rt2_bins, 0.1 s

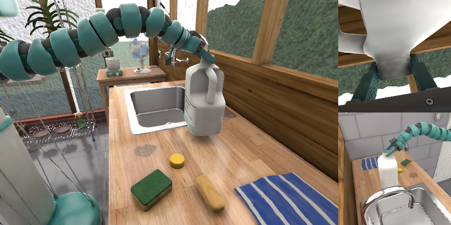R 957 -112 1368, 81 26 -53, -31 95 -1, 46. Camera 767 -745 1485, 6 88 -48, 100 -7 0

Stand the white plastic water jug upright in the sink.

0 115 139 129 128 128 131 164
